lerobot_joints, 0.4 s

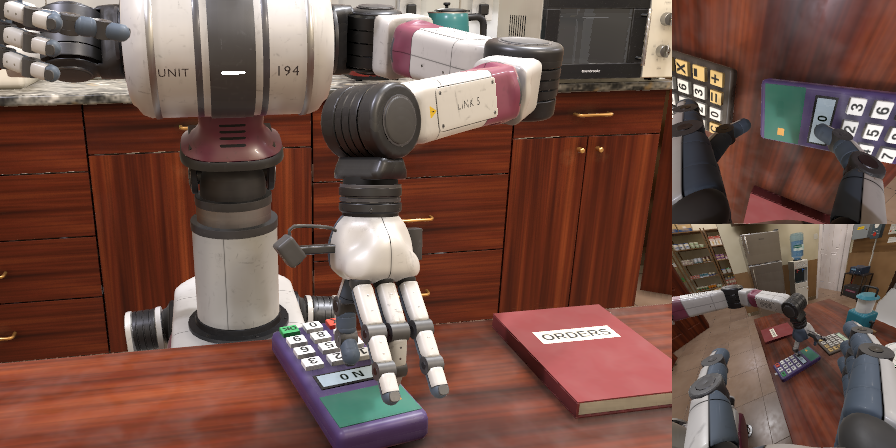R joints 134 81 75 125 -25 -33 36, 524 -164 1128, 31 93 -21, 94 -33 -5, 126, tips 0 -75 145, 23 74 147, 0 74 147, -23 74 147. L joints 101 24 91 79 -104 -79 67, 704 95 828, 21 -5 -98, -96 -19 -20, 73, tips 0 44 142, 23 -95 136, 0 -46 145, -23 -95 136. Torso joints 123. Camera 1280 -51 1165, -93 18 -31, 19 98 0
{"right_j1.pos": 133.7, "right_j2.pos": 80.9, "right_j3.pos": 75.2, "right_j4.pos": 124.7, "right_j5.pos": -25.0, "right_j6.pos": -33.3, "right_j7.pos": 36.5, "right_grip.pos": 100, "right_thumb_x.pos": 0.0, "right_thumb_y.pos": -75.3, "right_thumb_z.pos": 145.1, "right_index_x.pos": 23.0, "right_index_y.pos": 73.6, "right_index_z.pos": 146.7, "right_middle_x.pos": 0.0, "right_middle_y.pos": 73.6, "right_middle_z.pos": 146.7, "right_ring_x.pos": -23.0, "right_ring_y.pos": 73.6, "right_ring_z.pos": 146.7, "left_j1.pos": 101.4, "left_j2.pos": 23.6, "left_j3.pos": 91.1, "left_j4.pos": 79.4, "left_j5.pos": -103.8, "left_j6.pos": -78.8, "left_j7.pos": 67.3, "left_grip.pos": 58, "left_thumb_x.pos": 0.0, "left_thumb_y.pos": 44.4, "left_thumb_z.pos": 141.7, "left_index_x.pos": 23.0, "left_index_y.pos": -95.0, "left_index_z.pos": 135.7, "left_middle_x.pos": 0.0, "left_middle_y.pos": -46.2, "left_middle_z.pos": 144.6, "left_ring_x.pos": -23.0, "left_ring_y.pos": -95.1, "left_ring_z.pos": 135.6, "t1.pos": 123.2}

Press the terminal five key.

{"right_j1.pos": 133.7, "right_j2.pos": 80.9, "right_j3.pos": 75.2, "right_j4.pos": 124.7, "right_j5.pos": -25.1, "right_j6.pos": -33.3, "right_j7.pos": 36.5, "right_grip.pos": 100, "right_thumb_x.pos": 0.0, "right_thumb_y.pos": -75.3, "right_thumb_z.pos": 145.1, "right_index_x.pos": 23.0, "right_index_y.pos": 73.6, "right_index_z.pos": 146.8, "right_middle_x.pos": 0.0, "right_middle_y.pos": 73.6, "right_middle_z.pos": 146.8, "right_ring_x.pos": -23.0, "right_ring_y.pos": 73.6, "right_ring_z.pos": 146.8, "left_j1.pos": 99.8, "left_j2.pos": 34.7, "left_j3.pos": 93.4, "left_j4.pos": 100.8, "left_j5.pos": -114.9, "left_j6.pos": -71.0, "left_j7.pos": 79.6, "left_grip.pos": 71, "left_thumb_x.pos": 0.0, "left_thumb_y.pos": 53.8, "left_thumb_z.pos": 145.0, "left_index_x.pos": 23.0, "left_index_y.pos": -102.0, "left_index_z.pos": 129.9, "left_middle_x.pos": 0.0, "left_middle_y.pos": -53.1, "left_middle_z.pos": 146.8, "left_ring_x.pos": -23.0, "left_ring_y.pos": -102.2, "left_ring_z.pos": 129.2, "t1.pos": 123.2}
